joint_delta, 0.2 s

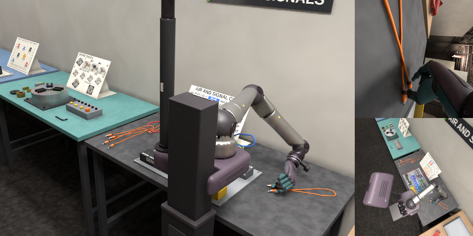R joints -13 88 -43 73 25 89 80, 372 -113 819, -59 49 -64, -64 -77 0, 13, tips 15 27 124, 15 67 125, 6 44 71, -10 41 64, -21 39 57. Torso joints 782. Base. Camera -896 -665 1726, 68 62 -40, 68 -73 2

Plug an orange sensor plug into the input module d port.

R492473492521490507491501t500500500i500499500m500500502r500500502l501500502
